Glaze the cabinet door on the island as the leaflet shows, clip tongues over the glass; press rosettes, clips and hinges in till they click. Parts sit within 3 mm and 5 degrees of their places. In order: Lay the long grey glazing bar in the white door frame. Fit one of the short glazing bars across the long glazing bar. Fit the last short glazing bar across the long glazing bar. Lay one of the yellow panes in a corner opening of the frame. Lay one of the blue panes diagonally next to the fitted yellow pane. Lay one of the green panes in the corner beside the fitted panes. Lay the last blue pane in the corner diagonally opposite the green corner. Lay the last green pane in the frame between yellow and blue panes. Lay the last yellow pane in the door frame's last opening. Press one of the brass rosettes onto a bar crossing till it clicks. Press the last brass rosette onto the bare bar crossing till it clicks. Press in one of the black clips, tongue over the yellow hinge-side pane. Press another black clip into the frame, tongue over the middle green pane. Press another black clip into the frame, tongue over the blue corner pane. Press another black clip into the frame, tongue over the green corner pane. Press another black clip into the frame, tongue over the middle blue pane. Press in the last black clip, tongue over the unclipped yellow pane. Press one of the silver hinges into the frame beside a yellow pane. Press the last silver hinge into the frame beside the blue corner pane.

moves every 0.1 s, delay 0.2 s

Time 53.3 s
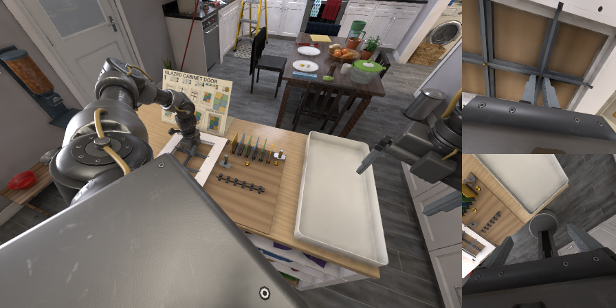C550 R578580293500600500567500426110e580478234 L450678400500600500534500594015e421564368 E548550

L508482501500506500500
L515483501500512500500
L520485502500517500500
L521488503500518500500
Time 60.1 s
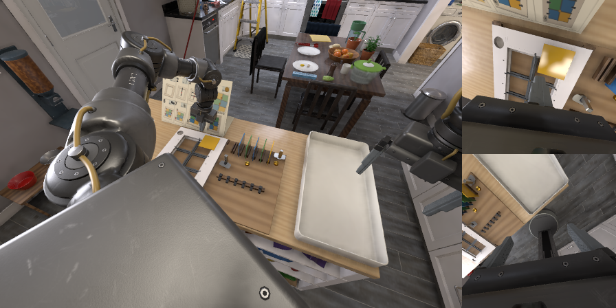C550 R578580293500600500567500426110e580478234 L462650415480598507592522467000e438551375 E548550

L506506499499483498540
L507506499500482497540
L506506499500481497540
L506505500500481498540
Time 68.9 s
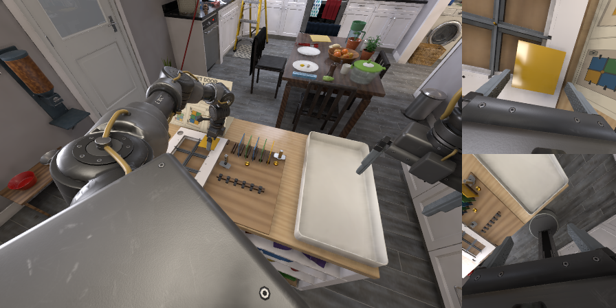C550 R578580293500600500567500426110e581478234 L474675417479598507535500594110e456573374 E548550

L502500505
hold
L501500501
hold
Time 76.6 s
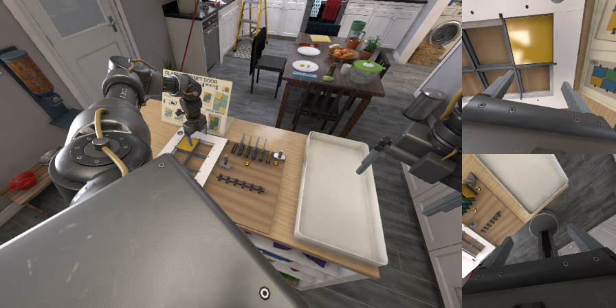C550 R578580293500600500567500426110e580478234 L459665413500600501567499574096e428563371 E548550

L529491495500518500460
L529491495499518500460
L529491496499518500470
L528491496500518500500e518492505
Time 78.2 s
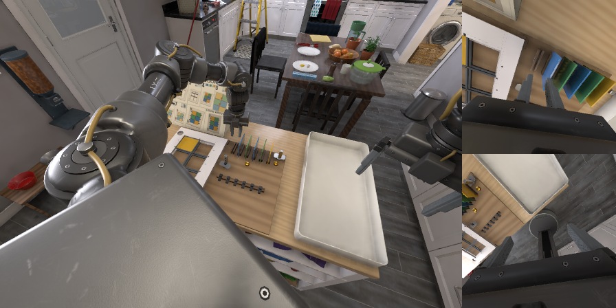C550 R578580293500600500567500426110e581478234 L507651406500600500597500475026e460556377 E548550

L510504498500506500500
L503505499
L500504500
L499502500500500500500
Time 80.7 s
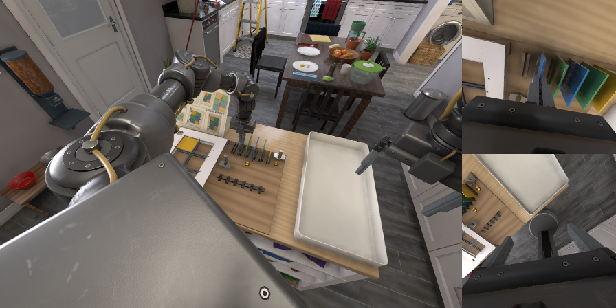C550 R578580293500600500567500426110e581478234 L511660406500600500594500465004e467561376 E548550

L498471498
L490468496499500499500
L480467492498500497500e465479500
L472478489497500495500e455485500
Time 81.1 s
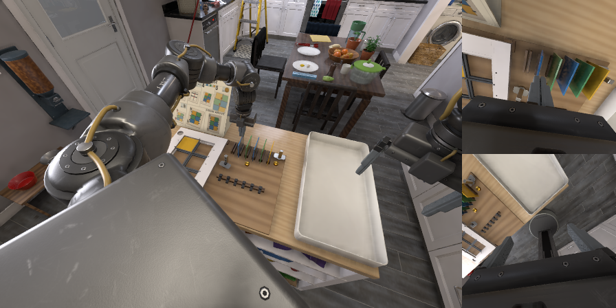C550 R578580293500600500567500426110e580478234 L510648406501600500594499465000e462554377 E548550

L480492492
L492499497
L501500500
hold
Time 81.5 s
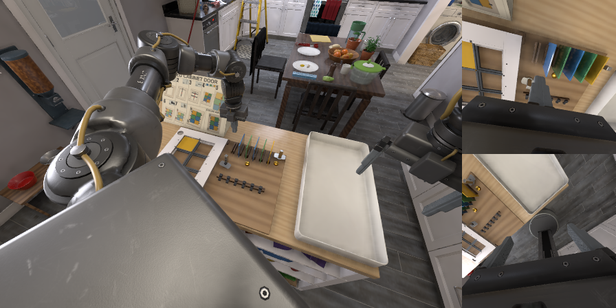C550 R578580293500600500567500426110e582478234 L503642403506600497594494465000e451550377 E548550

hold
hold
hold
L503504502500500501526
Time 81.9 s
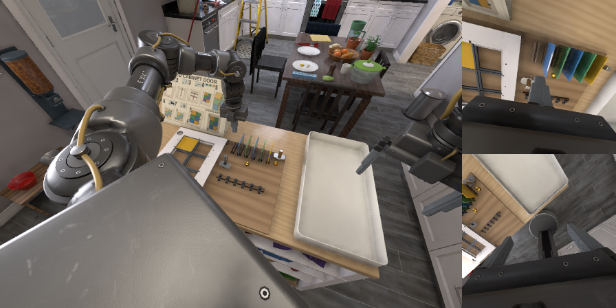C550 R578580293500600500567500426110e580478234 L502642403505600497594494465000e450550377 E548550

L510510504501500502500
L516515506502500503500
L519518507502500503500
L516517506502500502500
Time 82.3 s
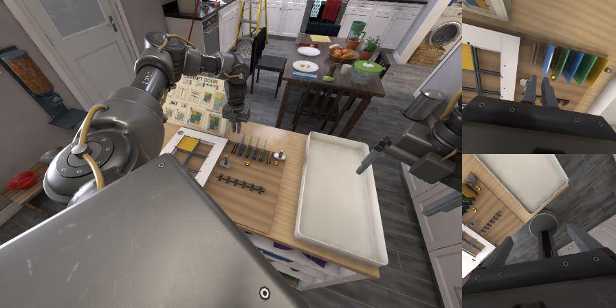C550 R578580293500600500567500426110e581478234 L506645404503600498594497465026e457552377 E548550

L510514504501500502500
L504510502
L501507500
L500504500
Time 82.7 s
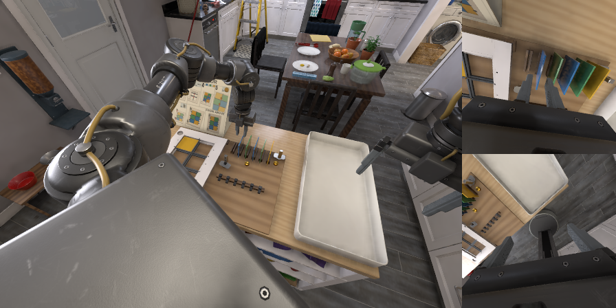C550 R578580293500600500567500426110e580478234 L511652406500600499594500465026e465555377 E548550

hold
hold
hold
hold
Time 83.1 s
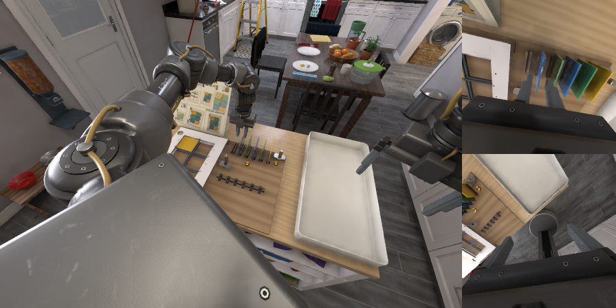C550 R578580293500600500567500426110e580478234 L511653406500600500594500465026e465556377 E548550

hold
L501507499
L502515498
L502519498
L501519500
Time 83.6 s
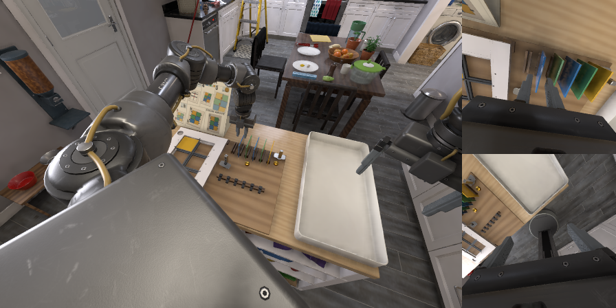C550 R578580293500600500567500426110e581478234 L511655406500600500594500465026e467558376 E548550

L500516500
L500511499
hold
hold
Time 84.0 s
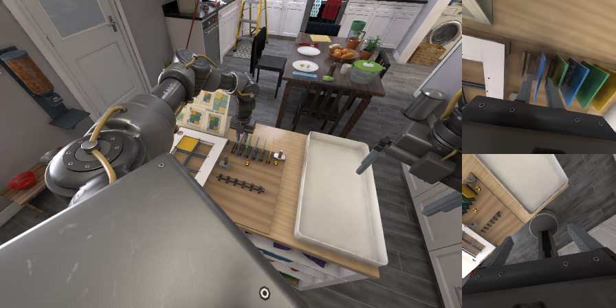C550 R578580293500600500567500426110e580478234 L511662406500600499594500465026e468562376 E548550

L500500500501499500474
L500500500
L500500500500500500500
hold
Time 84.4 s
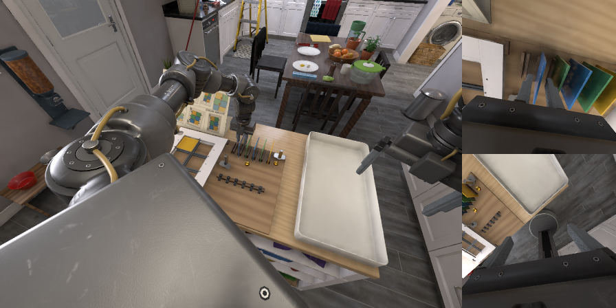C550 R578580293500600500567500426110e581478234 L512663406500600500594500466006e468562376 E548550

hold
hold
L500499499
L500497499
L500495500
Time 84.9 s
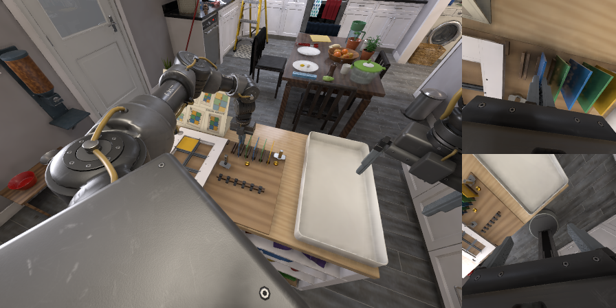C550 R578580293500600500567500426110e581478234 L512663406500600500594500466004e468562376 E548550

L500493500
L500493500
L500493500
L500494499
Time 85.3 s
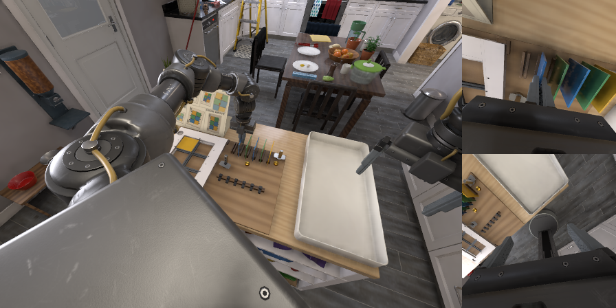C550 R578580293500600500567500426110e581478234 L512661406500600500594500466004e467561376 E548550

L500494499
L500494500
L500493500
L500494500
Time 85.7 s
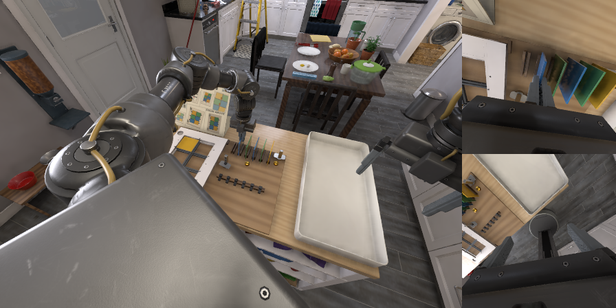C550 R578580293500600500567500426110e581478234 L512658406500600500594500466004e467560376 E548550

hold
hold
hold
L500491499
L499482499
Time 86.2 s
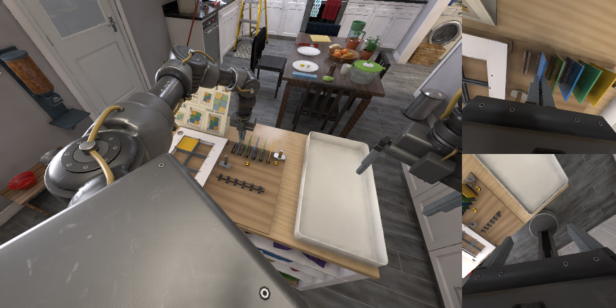C550 R578580293500600500567500426110e581478234 L512657406500600500594500466004e466559376 E548550

L493473497499500499500
L483469493498500497500
L468475487497500494500
Re500500500 L455485483496500492500e434491495
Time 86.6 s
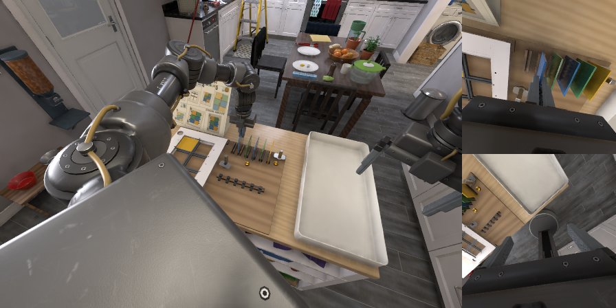C550 R578580293500600500567500426110e580478234 L509649405501600500594499466003e459553377 E548550

L449496481495501491500
L448502480494501491500
L449506479494500491500
L449507479495500491500
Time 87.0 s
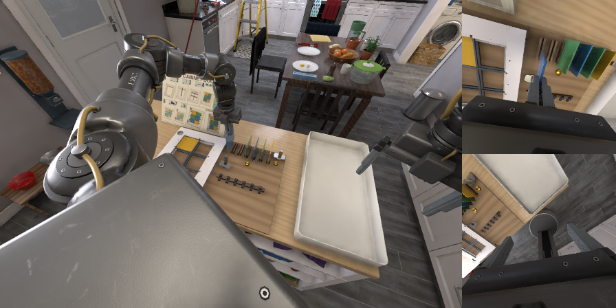C550 R578580293500600500567500426110e581478234 L491644398512599494593486465003e431552373 E548550

L451508480495501491500
L452511481495500492500
L459515484496500493500
L468518488497500495500
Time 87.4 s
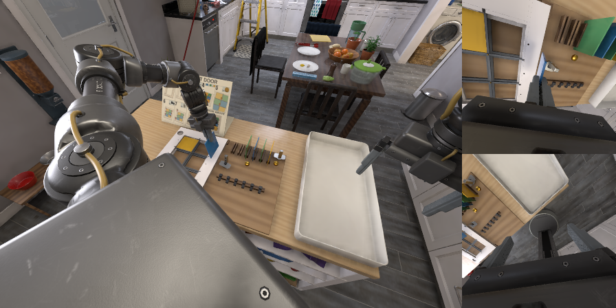C550 R578580293500600500567500426110e581478234 L470647390525596486590472466003e407554362 E548550

L480520493498500497500
L491519496499500498500
L498513498
L500507499
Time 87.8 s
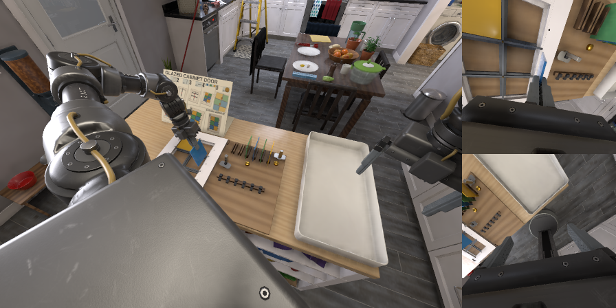C550 R578580293500600500567500426110e581478234 L458655385532593483588464468003e402556358 E548550

L500503500
L500501500
hold
L500500500
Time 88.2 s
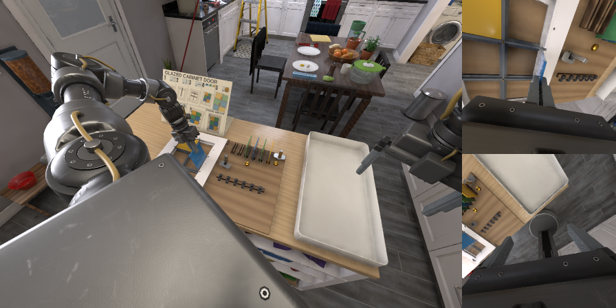C550 R578580293500600500567500426110e581478234 L458658385532593483588464468003e402556359 E548550

hold
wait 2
L500501499
L501503499
L501505500
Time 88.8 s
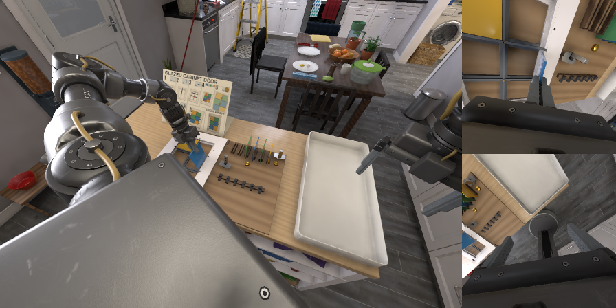C550 R578580293500600500567500426110e581478234 L458658385532593483588464468003e403556359 E548550

L501505500
L501505500
L501503501
L500501502501500500500
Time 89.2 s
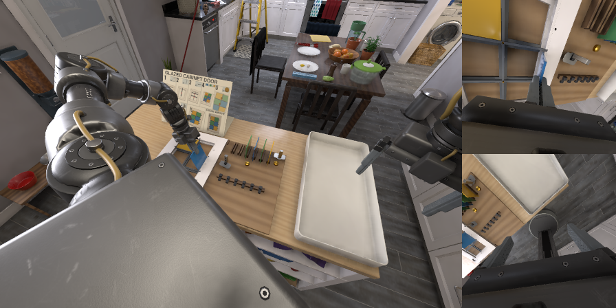C550 R578580293500600500567500426110e581478234 L458660385532593483588464468003e404557359 E548550

L500501500503499499500
L499502497504498498500
L499502497503498499500
L499502497
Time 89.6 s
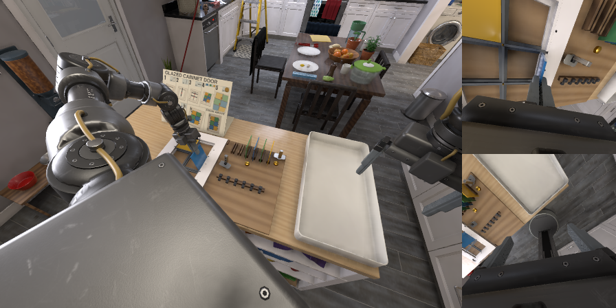C550 R578580293500600500567500426110e581478234 L458662385533593485588464468003e402557358 E548550

hold
hold
hold
hold
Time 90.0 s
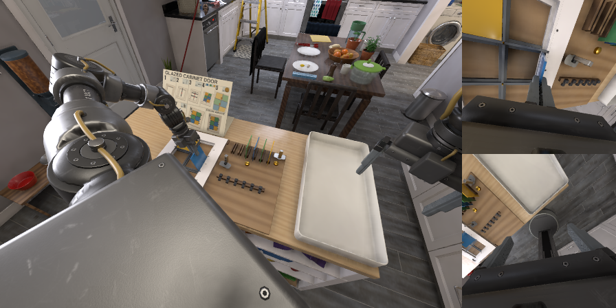C550 R578580293500600500567500426110e581478234 L458662385534593488588464468003e402556358 E548550

L500501500500500500537
hold
hold
L501500500
hold
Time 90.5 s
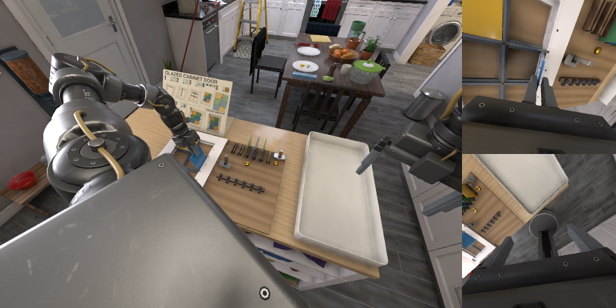C550 R578580293500600500567500426110e581478234 L458662385534593488588464468032e402557358 E548550

hold
L498500500
L492501503501500501500
L487505505501500502500
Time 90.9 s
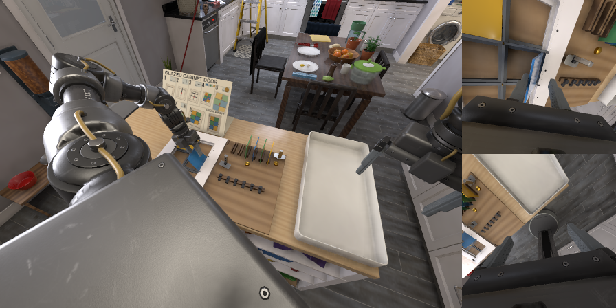C550 R578580293500600500567500426110e581478234 L458662385534593488588464468041e402557358 E548550

L485512505501500503500
L486518504501501503500
L488520504501501503500
L491520503501500503500
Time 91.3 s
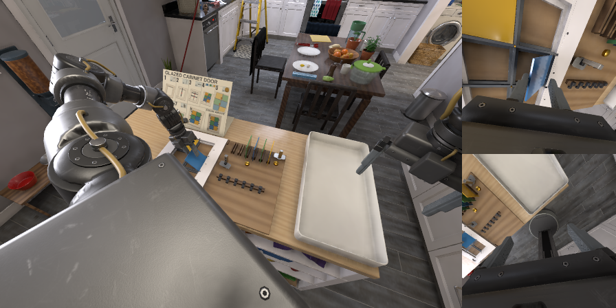C550 R578580293500600500567500426110e581478234 L452667387530595489589468467041e403557359 E548550

L494517502501499503500
L496513501
L497506501501500501500
L497501501
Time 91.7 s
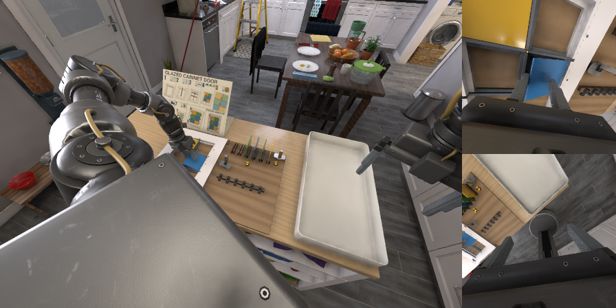C550 R578580293500600500567500426110e581478234 L449675388527596490590471467041e406560361 E548550

L496499501
L496500501
hold
hold
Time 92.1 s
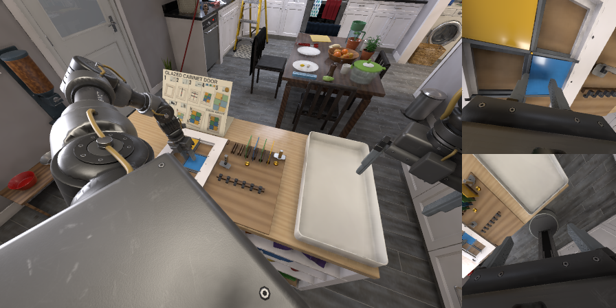C550 R578580293500600500567500426110e581478234 L447675389526596491590472467040e406560361 E548550

hold
L500493500
L502486500
L513482502500500502500
L526482504501500503500
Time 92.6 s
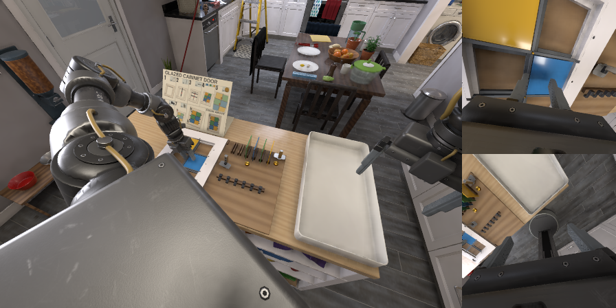C550 R578580293500600500567500426110e581478234 L447673389526596491590472467040e405559360 E548550

L540482507502500504500
L548484510502500505500
L553485510501500506500
L554485510501500506486e544499522
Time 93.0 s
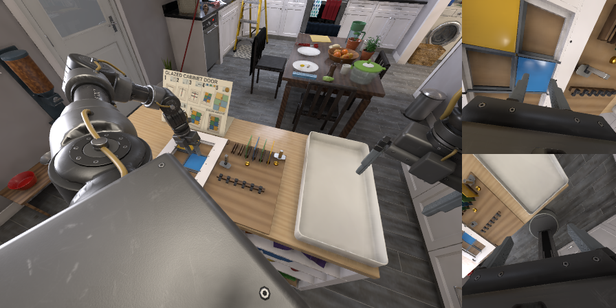C550 R578580293500600500567500426110e581478234 L460666391522597493591477466040e411559364 E548550

L553485510502500506500e548496521
L552485510502500506500e551494518
L552486510502500505500
L553486510502500505500
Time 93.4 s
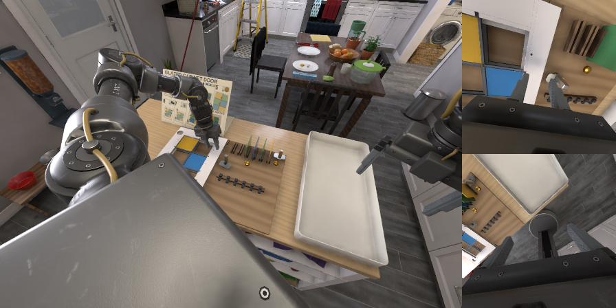C550 R578580293500600500567500426110e580478234 L482659395514599495593485466031e431557373 E548550

L552487509502500506500
L551487509502500506500
L545490508502500505500
L540492507502500504500
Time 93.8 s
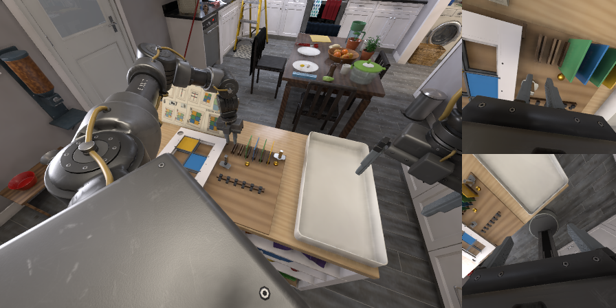C550 R578581293500600500567500426110e581478234 L507654400505600497594495466026e455557377 E548550

L529497505502500503500
L520501504
L509504502501500501500
L502505501
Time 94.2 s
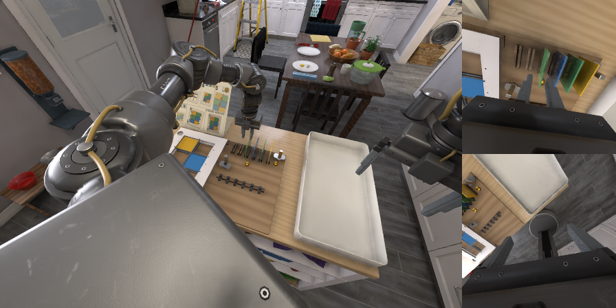C550 R578581293500600500567500426110e580478234 L519652402500600500594500466026e472557376 E548550

L500504500
L500502500
hold
L500500499
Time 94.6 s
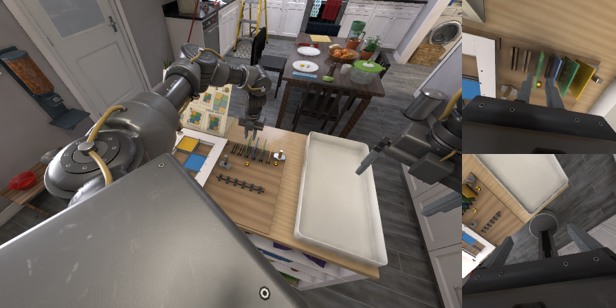C550 R578581293500600500567500426110e581478234 L521654403500600500594500466026e474558375 E548550

hold
hold
hold
L500506500
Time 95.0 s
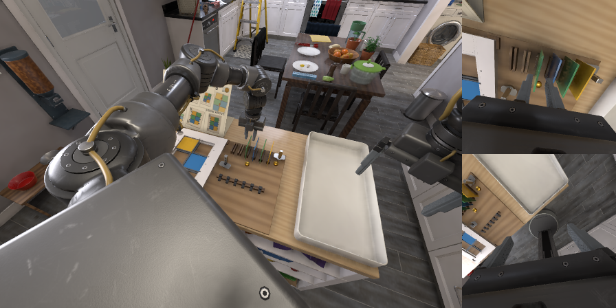C550 R578581293500600500567500426110e581478234 L521654403500600500594500466026e473558376 E548550

L500513500
L500518499
L499519500
L499516500
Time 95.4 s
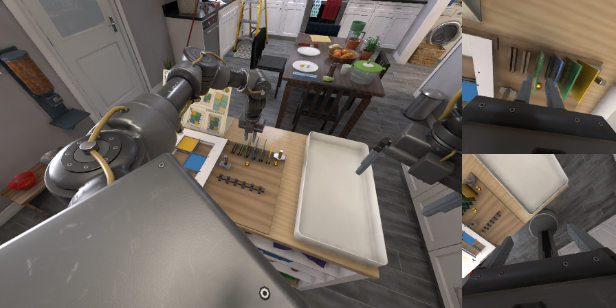C550 R578581293500600500567500426110e581478234 L521658403500600500594500466026e475561375 E548550

L500511500
L500505500
hold
hold
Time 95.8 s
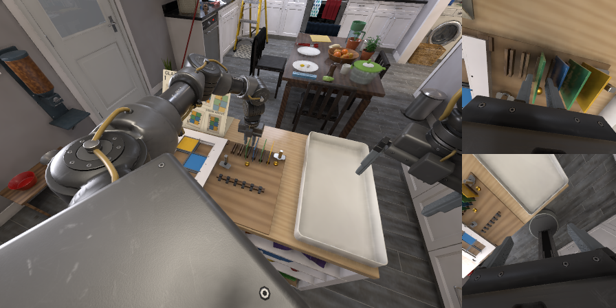C550 R578581293500600500567500426110e581478234 L521664403500600500594500466026e476564374 E548550

L500500499500501500474
hold
L500500500
hold
hold
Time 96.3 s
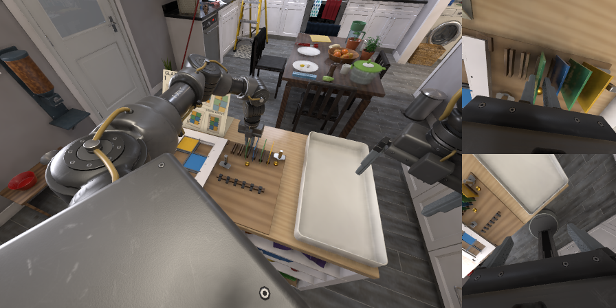C550 R578581293500600500567500426110e581478234 L521664403500600500594500465004e476564374 E548550

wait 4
L500497500
L500493500
L500490500
L500489499
